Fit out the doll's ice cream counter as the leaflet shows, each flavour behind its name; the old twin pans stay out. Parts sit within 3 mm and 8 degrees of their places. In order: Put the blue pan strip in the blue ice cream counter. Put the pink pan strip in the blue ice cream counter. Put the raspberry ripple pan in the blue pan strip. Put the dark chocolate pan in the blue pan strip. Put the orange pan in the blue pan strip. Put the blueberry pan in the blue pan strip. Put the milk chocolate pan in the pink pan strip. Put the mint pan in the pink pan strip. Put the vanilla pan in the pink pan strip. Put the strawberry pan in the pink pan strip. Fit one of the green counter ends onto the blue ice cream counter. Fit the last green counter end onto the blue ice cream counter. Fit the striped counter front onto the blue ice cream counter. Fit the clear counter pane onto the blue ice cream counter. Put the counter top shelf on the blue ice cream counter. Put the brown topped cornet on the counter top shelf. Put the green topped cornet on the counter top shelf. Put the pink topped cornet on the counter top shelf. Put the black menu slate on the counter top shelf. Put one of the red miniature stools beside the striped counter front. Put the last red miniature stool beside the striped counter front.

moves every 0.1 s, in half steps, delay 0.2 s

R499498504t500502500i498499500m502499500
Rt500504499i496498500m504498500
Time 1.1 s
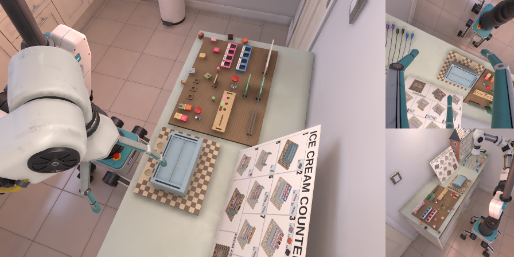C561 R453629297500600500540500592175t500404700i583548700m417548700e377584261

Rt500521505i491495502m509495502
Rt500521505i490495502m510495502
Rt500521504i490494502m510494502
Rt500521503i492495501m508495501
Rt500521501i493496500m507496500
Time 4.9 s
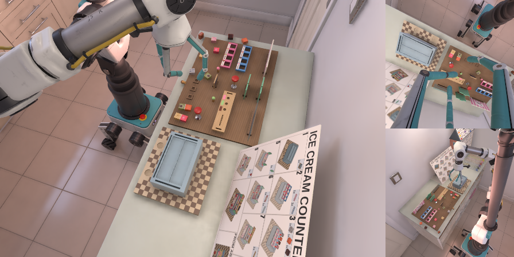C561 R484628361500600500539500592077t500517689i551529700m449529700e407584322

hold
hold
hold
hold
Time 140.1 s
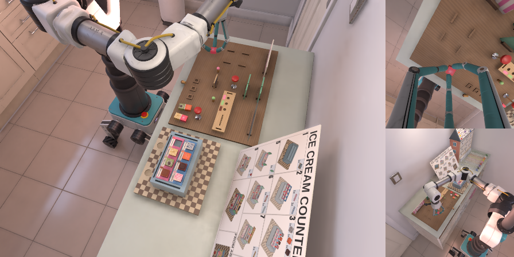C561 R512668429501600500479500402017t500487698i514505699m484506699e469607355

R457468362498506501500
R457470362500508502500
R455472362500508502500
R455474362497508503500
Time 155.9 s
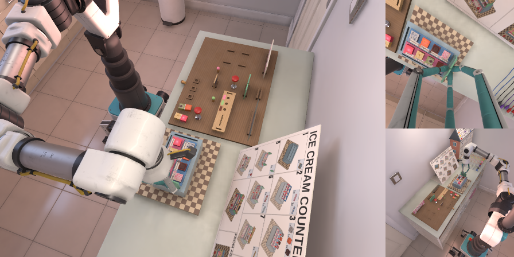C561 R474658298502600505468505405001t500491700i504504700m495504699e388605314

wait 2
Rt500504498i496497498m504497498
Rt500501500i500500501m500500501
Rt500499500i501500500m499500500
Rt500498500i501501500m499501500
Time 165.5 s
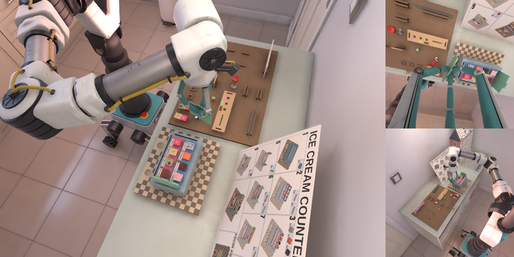C561 R495647343500600499450499413002t500493700i505505699m495505699e413598318

R465538467500476502500
R483536486500486502500
R495522497
hold
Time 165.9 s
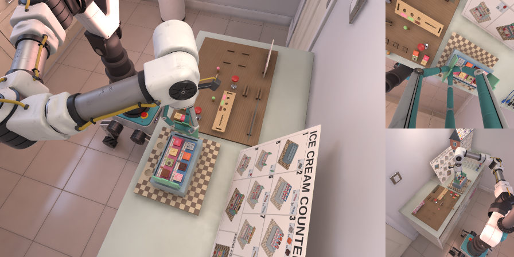C561 R487653335500600499467499406002t500493700i505505699m495505699e404601315

hold
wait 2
R500500502502498499500
R498502501503496497500
R498502501
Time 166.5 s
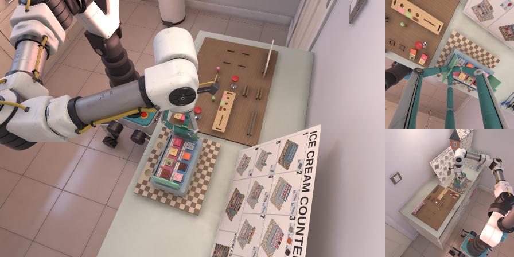C561 R487655335499600499467499406002t500493700i505505699m495505699e403602315

R498502501
R499504504
R499508504
R499508504
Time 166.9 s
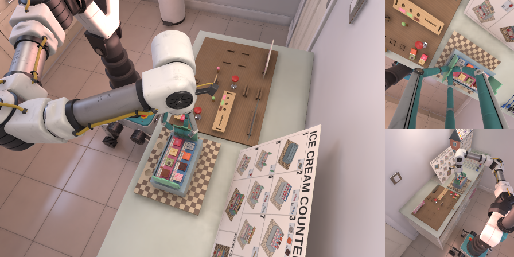C561 R487656335501600500469500405002t500493700i505505699m495505699e402603315

R498508501
R500508502
R499508504
R499504504
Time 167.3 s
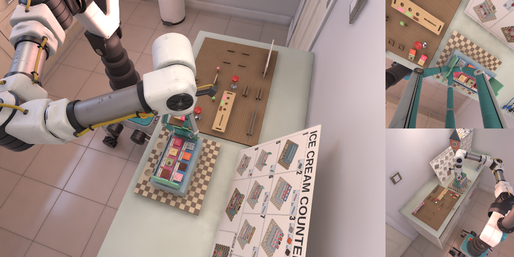C561 R487657335501600500469500405002t500493700i505505699m495505699e402603315

hold
hold
Rt500507498i495494498m506495498
Rt500502499i498498499m502498499
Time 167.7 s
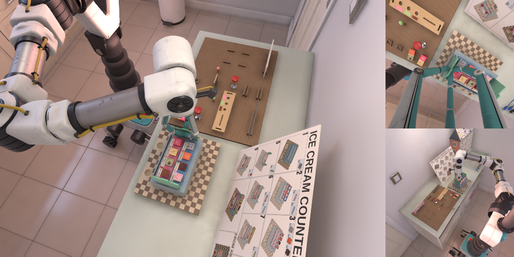C561 R487659335501600500469500405002t500493700i505505699m495505699e402604315

Rt500499500i501500500m499500500
Rt500499500i501501500m499501500
Rt500499500i502501500m498501500
Rt500498500i502501500m498501500
Rt500494500i505502500m495502500
Rt500493499i507502500m494502500
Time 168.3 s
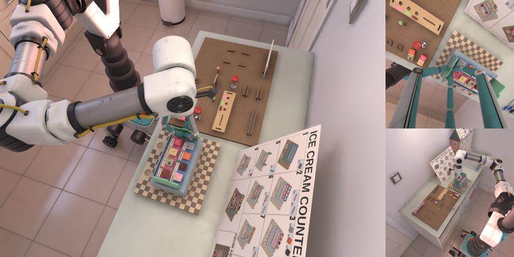C561 R487659335501600500469500405005t500490700i506506699m493506700e402603315

Rt500496499
hold
Rm499500500
hold
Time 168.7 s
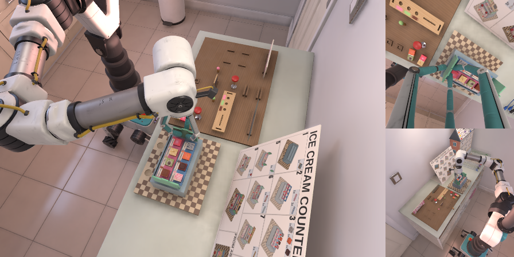C561 R487659335501600500469500405018t500484699i513508699m487508700e402603315

hold
hold
R499484504e496492499
R499468504e500488500
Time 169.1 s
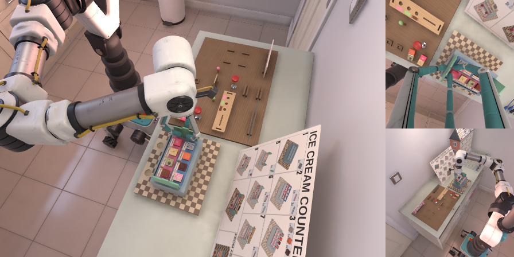C561 R487659335501600500469500405019t500484699i514509699m486508700e402603315

R499444504500502500500e506482501
R502430507502506500500e514480503
R515430522502514500500e527476507
R531442540500524500500
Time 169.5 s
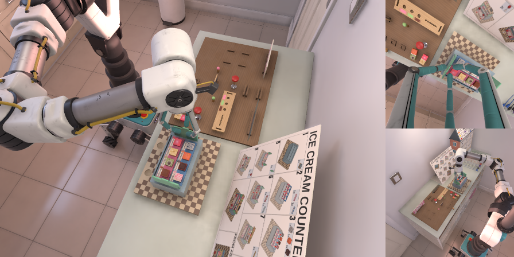C561 R487653335501600500468501405019t500484699i514509699m486508700e402602315

R553460564500536500500
R566474577500548500500
R572484585500556500500
R572492585500560500500
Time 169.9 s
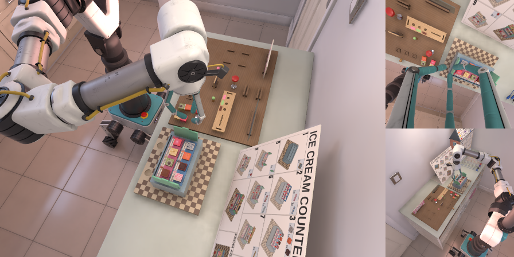C561 R495643344501600501450501414019t500484699i514509699m486508700e414597318

R568498584500562500500
R567502582500562500500
R566504577500564500500
R564506577500566500500e573488540
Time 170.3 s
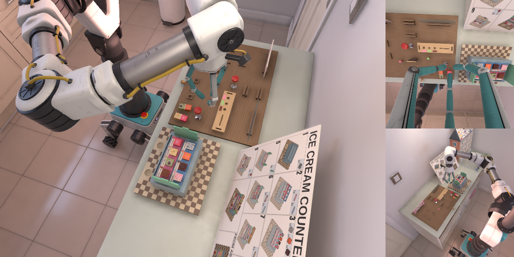C561 R508643358500600501422501438019t500484699i514509699m486508700e429595324

R562506575500568500500
R562508575500568500500
R560508574500568498500
R561510572500568498500
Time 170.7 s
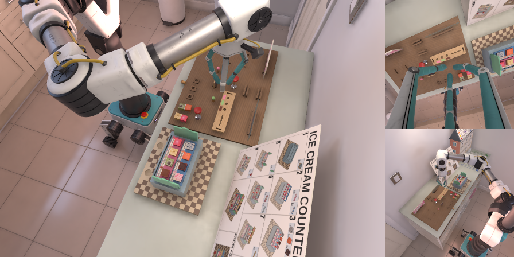C561 R518644370500600501405500469019t500484699i514509699m486508700e440593329

R559508572500570498500
R559508572500570500500
R560508574500568500500
R560510574500568500500
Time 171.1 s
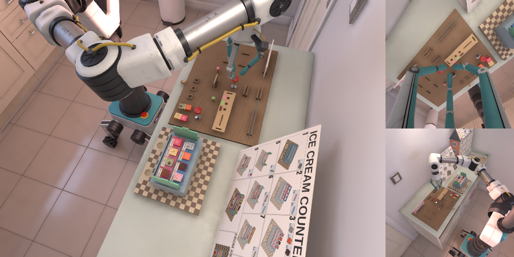C561 R530646383500600501401500516019t500484699i514509699m486508700e454592340

R562510575500568498500
R562512575500568498500
R562514575500566500500
R564516577500566500500
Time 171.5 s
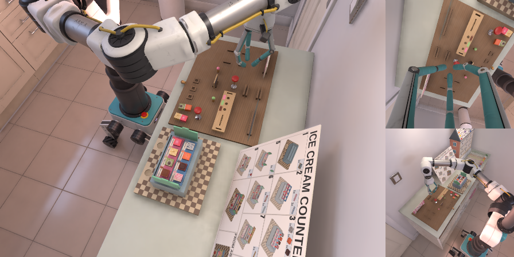C561 R540648394500600501413500550019t500484699i514509699m486508700e463592349

R565518579498564500500
R567522580499562498500
R567528582499560498500
R567536582500556498500
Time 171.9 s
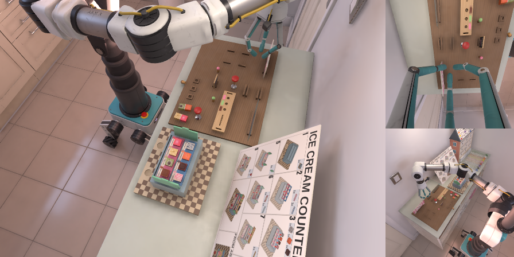C561 R552651408500600501440499580019t500484699i514509699m486508700e473592364

R560546574500550498500
R551552562500542498500
R532548538499528498500
R516540520499516498500
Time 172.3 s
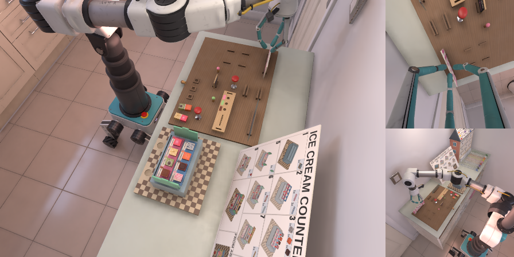C561 R565660422500600501472499596019t500484699i514509699m486508700e483596387

R502522507
hold
hold
hold
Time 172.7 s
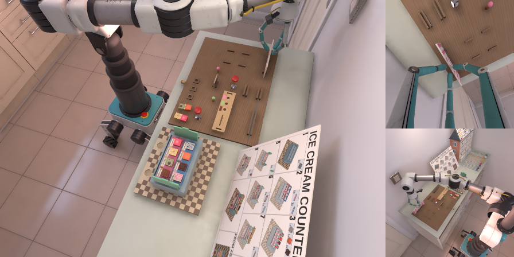C561 R567665424501600500479500598019t500484699i514509699m486508700e484599390

hold
hold
R497500503
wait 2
R498498501
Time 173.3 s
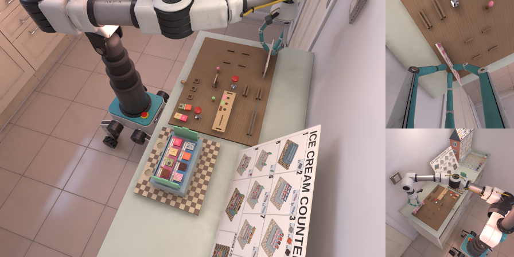C561 R567665424501600500479500598019t500484699i514509699m486508700e484599390

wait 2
R498508501t500497500i503501500m497501500
R498518501
R498522501
R497518503m499501500
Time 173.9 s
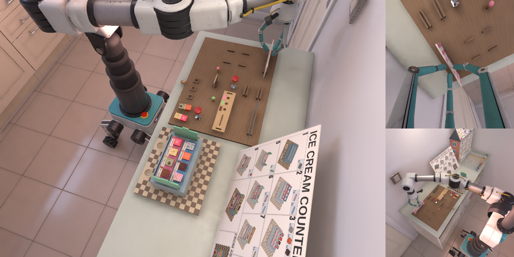C561 R567666424501600500479500598022t500482699i515509699m485509700e484599390

R497510503
hold
hold
hold
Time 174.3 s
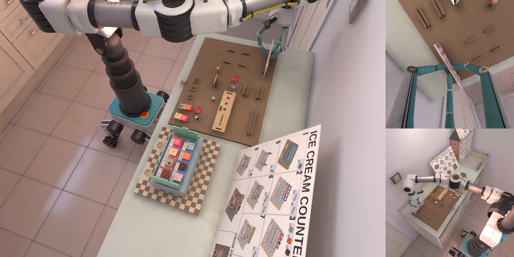C561 R567669424501600500479500598026t500481699i516510699m483510700e484601389

Rt500502500i498499500m503498500
Rt500504500i496498500m505497500
Rt500504500
Rt500504500i496498500m505497499
Rt500504500i496497500m505497499
Rt500504500i496497500m505497500
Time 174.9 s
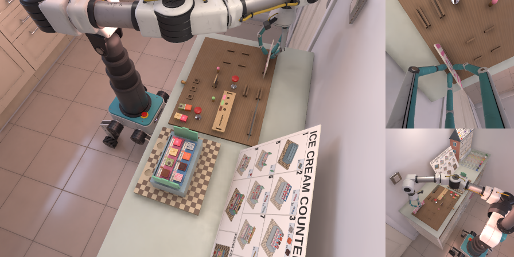C561 R567670424501600500479500598018t500484699i513508699m488507700e484601389

Rt500504500i496497500
Rt500504500i496498500m504498500
Rt500504500i499500500m505498500
Rt500501500i498499499m502499499
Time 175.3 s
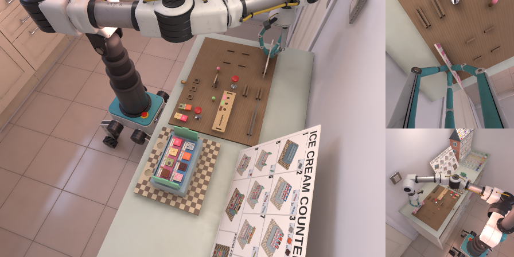C561 R567670424501600500479500598007t500490699i509505700m492504700e484601389

Rt500503499i492496497m506498498
Rt500505498i489494496m509496496
Ri490494496
Rt500506498
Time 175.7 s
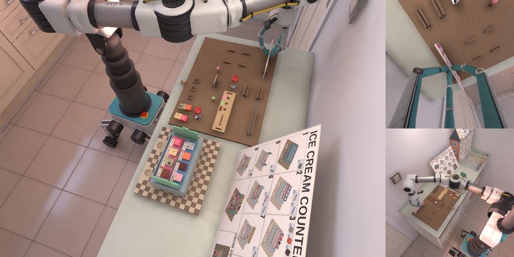C561 R567670424501600500479500598004t500492699i509505700m494502700e484601389

Ri490494496
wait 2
R500488502
R498474501
R496458501
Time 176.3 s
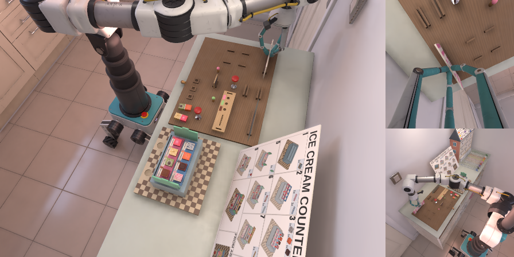C561 R567670424501600500479500598002t500493699i508505700m495502699e484601389

R489444495
R469434476
R443428454
R418430429499500498500
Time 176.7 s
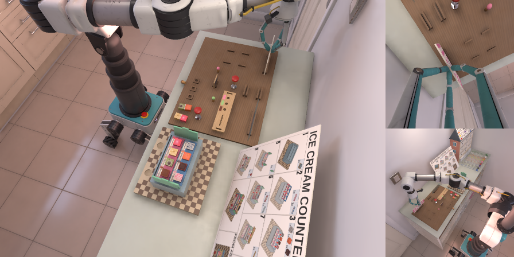C561 R566662424501600500479500598001t500493699i508505700m495502699e483598389

R403438415
R394448409499500498500
R389456406499500498500
R389462406
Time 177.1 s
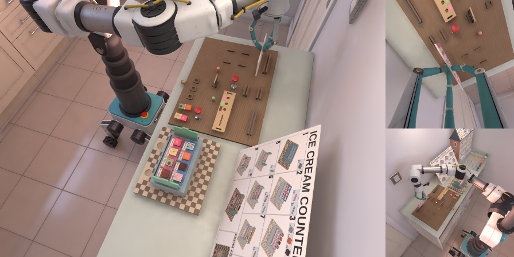C561 R550650409503600499479502598001t500493699i508505700m495502699e472591363

R389466406499502498500
R389470406
R387472405498500500500
R387470405499500498500
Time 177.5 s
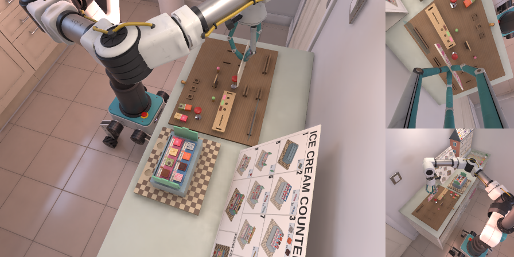C561 R533645394506600498480503598001t500493699i508505700m495502699e460590347

R387470405497500497500e380496418
R387470405497500497500
R389472406496500499500
R391472404497500497500
